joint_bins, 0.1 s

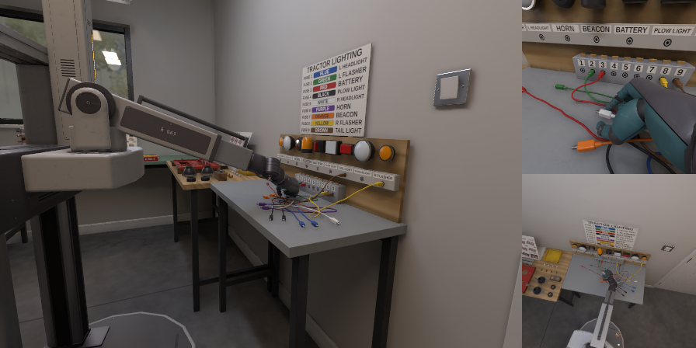R joints -8 70 104 58 -34 -26, 702 223 795, 1 62 -78, 99 10 10, 11, tips 17 27 121, 15 68 123, 6 36 87, -9 31 78, -18 32 70. Torso joints 634. Base. Camera 334 -853 1074, 23 96 -17, 97 -23 2

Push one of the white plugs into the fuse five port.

128 128 129 128 128 129 30 128 128 128 128 128 128 128 128 128 128 128 128 128 128 128 128 128 128 128
